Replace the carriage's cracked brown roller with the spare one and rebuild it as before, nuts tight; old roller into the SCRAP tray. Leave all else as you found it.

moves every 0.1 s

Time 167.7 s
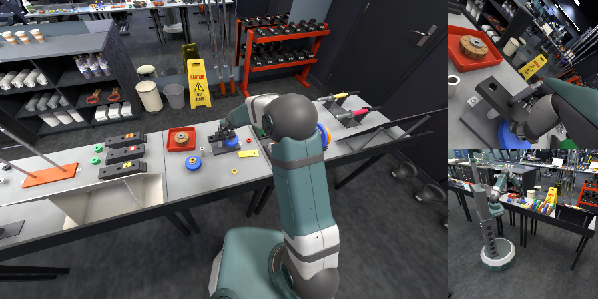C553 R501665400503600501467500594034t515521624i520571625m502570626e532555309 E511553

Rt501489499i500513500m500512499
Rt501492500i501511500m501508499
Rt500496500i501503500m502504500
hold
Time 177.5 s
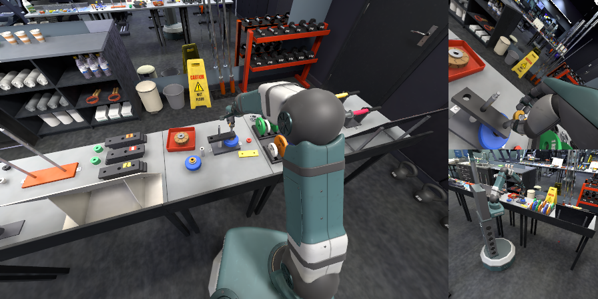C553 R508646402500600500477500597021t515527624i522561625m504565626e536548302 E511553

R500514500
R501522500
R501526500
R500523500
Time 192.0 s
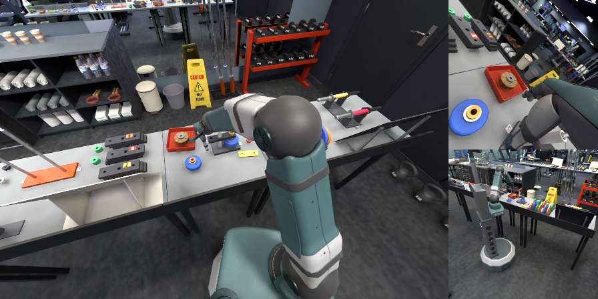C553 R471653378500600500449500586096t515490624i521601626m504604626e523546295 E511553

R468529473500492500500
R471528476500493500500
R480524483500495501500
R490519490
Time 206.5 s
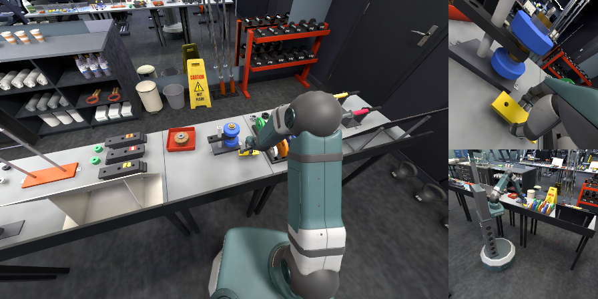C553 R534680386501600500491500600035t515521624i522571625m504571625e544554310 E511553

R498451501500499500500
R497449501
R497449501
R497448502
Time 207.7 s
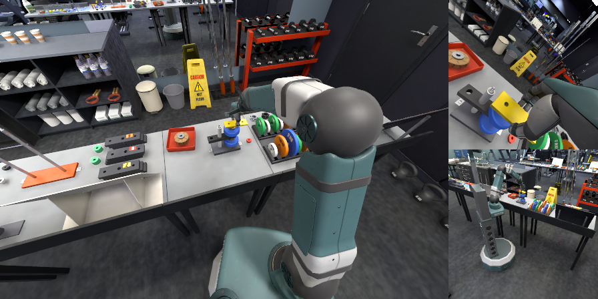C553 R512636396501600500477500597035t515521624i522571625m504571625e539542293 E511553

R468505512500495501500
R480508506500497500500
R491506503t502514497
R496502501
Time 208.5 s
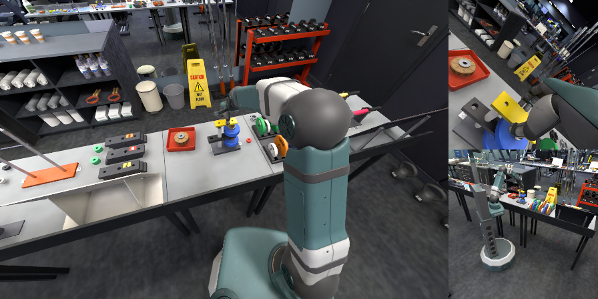C553 R502638400500600500472500596035t516521624i522571625m504571625e535545298 E511553

R500500500500500500500
R500501501500499500500
R499503501500498499500
R499505501
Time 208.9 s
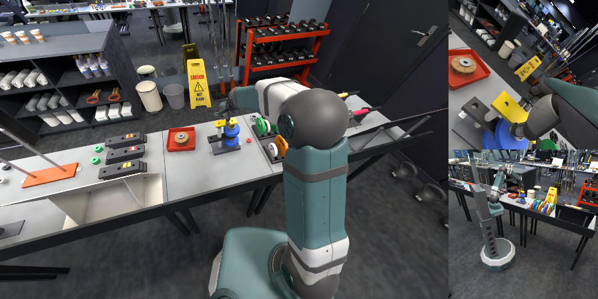C553 R502639400501600500470500596035t516521624i522571625m504571625e535545298 E511553

R500505500
R501504500
R501504500
R500505500
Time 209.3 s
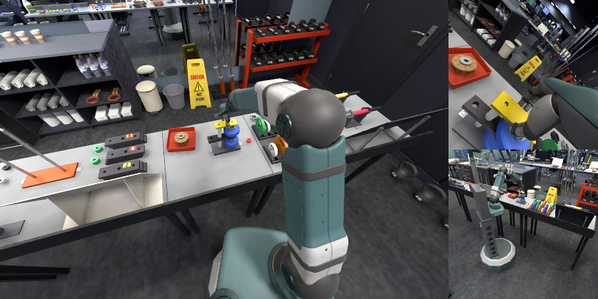C553 R502642400501600500470500596035t516521624i522571625m504571625e535546299 E511553

R500505500
R500505500
R500505500
hold
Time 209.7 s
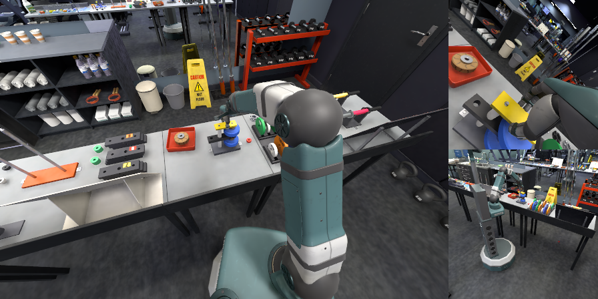C553 R502644400501600500470500596035t516521624i522571625m504571625e535547300 E511553

hold
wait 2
R501501499t501510499i499493499m500496499
Rt500503500i500498500m500499500
Rt500499500i500501500m500501500
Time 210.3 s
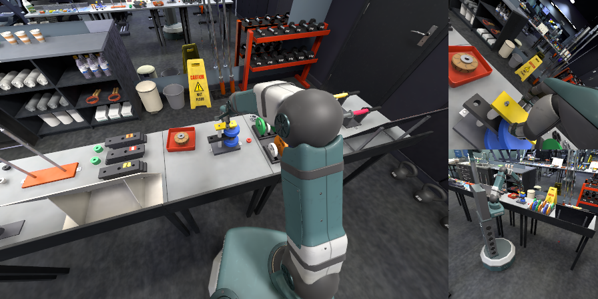C553 R502644400501600501470500596037t516520625i521571626m504571625e535547300 E511553

R500501500t500497500i500503500m500503500
Rt500495500i500505500m500505500
Rt500492500i500509500m500509500
Rt500495500m500507500
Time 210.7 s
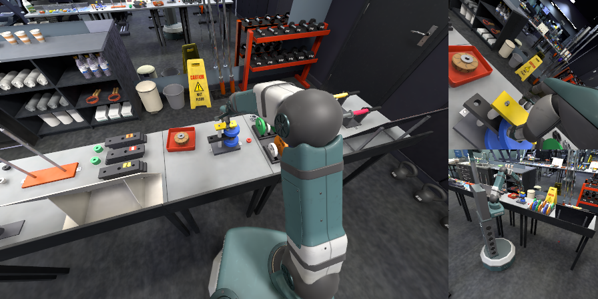C553 R502644400501600500470500596051t515513625i521579626m504579625e535547300 E511553

Ri500504500
hold
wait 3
R500491500
R500483500
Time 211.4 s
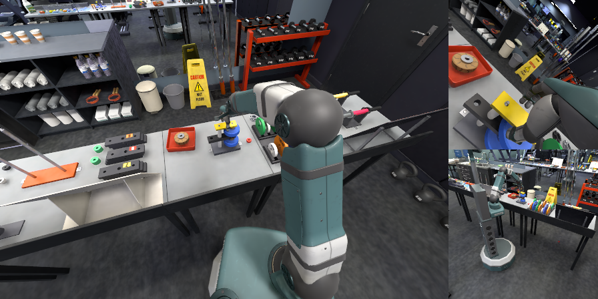C553 R502643400501600500470500596054t515512625i521581626m504581625e535546300 E511553

R500479500
R500480500
R500488500
hold
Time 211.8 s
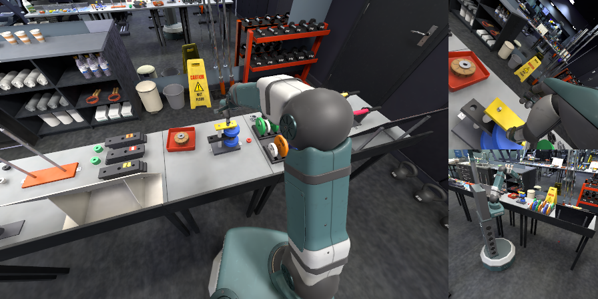C553 R502635400501600500470500596054t515512625i521581626m504581625e535544297 E511553

R500499500
hold
hold
Rt500498500i499504500m500495498
Rt499490501i497512501m500482489
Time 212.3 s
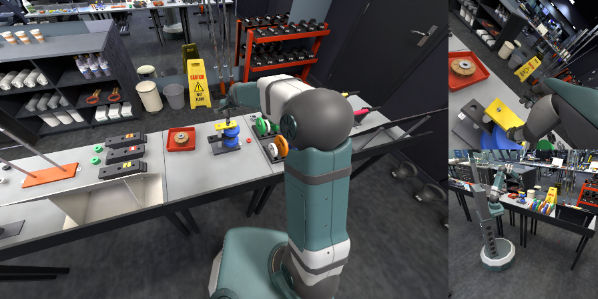C553 R502635400501600500470500596054t515512625i521582626m504580625e535544297 E511553

Rt500482500i496519500m501469472
Rt500480498i495519498m502470459
Rt501486497m502485466
Rt500493498m501495480
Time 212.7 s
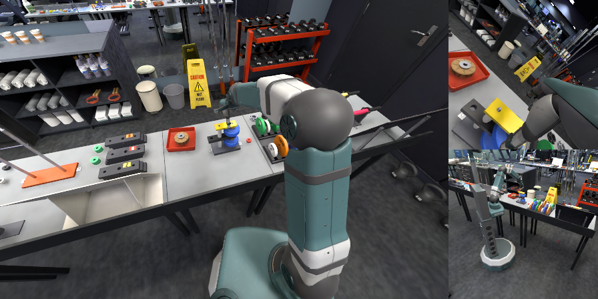C553 R502635400501600500470500596068t515491624i516603625m506545583e535544297 E511553

Rm500499491
hold
hold
hold
R501499500
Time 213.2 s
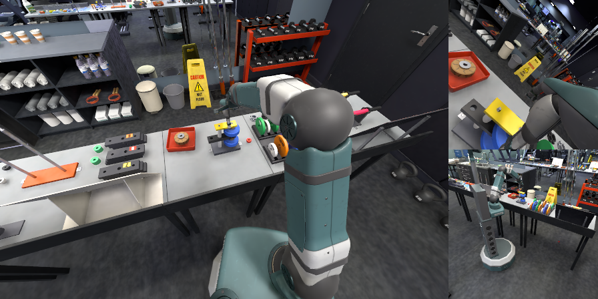C553 R502635400501600500470500596071t515488623i515603625m506544574e535544297 E511553

R502492501
R505485502500501500500t500510502i500493501
R517485504500503500500t500517502i500487501
R529492507500506500500t500515501
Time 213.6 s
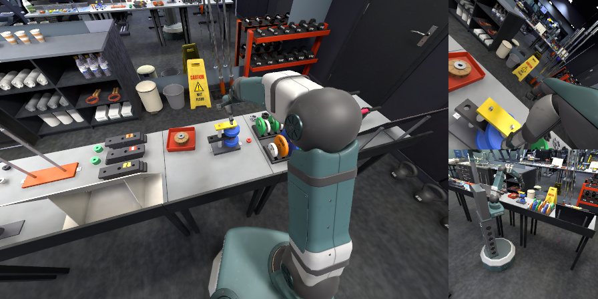C553 R507630401501600500473500596053t515500625i515592627m506544574e537543296 E511553

R537507510500507500500t500511500i500494499
R539522511500508500500t500510499i500493499
R534535509500507500500t500512500i500490500
R528541508500506500500t500505500i500489500
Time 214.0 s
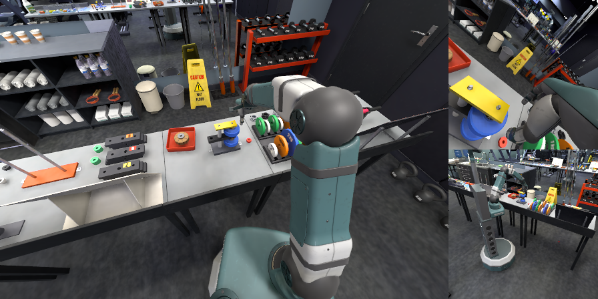C553 R521641405501600500484500599034t515514624i515582626m506544574e541545300 E511553

R525545507500505500500t500503500i500496500
R524546506500505500500t500502500i500496500
R524546506500505500500
R524545506501505500500t500501500
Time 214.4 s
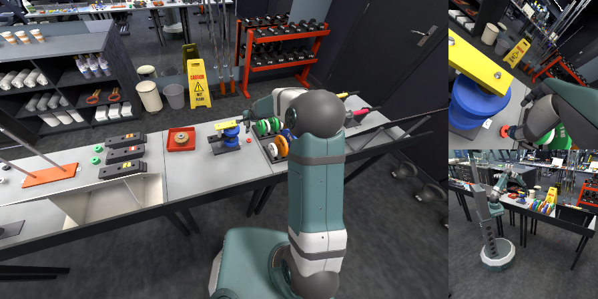C553 R531660408500600499491501600029t515516625i515577626m506544574e543553309 E511553

R522543506501504500500t500505499i500493499m500500499
R519540505500504500500t500501500i500499500m500499500
R513532503
R507523501m500500501
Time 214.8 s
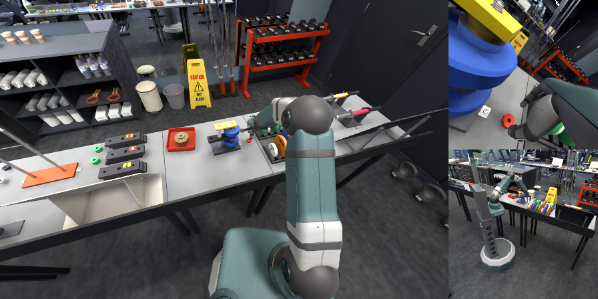C553 R537676410500600500495500600027t515517624i516575626m506543574e545561317 E511553

R503512500
hold
hold
hold
R500506500
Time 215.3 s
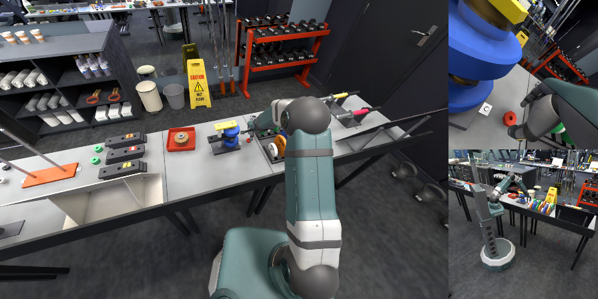C553 R538678410500600500495500600028t515517625i516576626m506543575e546563319 E511553

R500512500
R500517500
R500517500
R500514499
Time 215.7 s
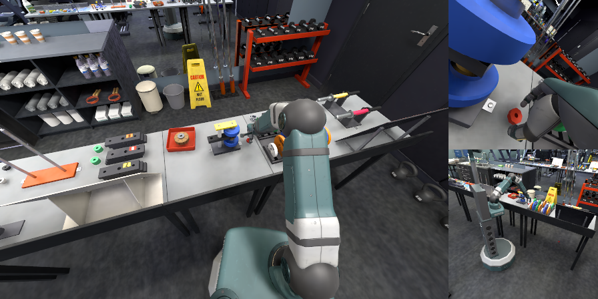C553 R538684410500600500495500600028t515517625i516576626m506543575e545567322 E511553

R500509500
R500505500
hold
hold
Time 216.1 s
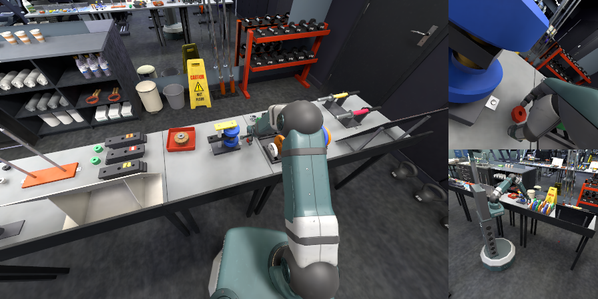C553 R538687410500600500495500600028t515517625i516576626m506543575e545568323 E511553

Rt500506500i499494500
hold
Rt500505500i500494500
Rt500505500i500493500
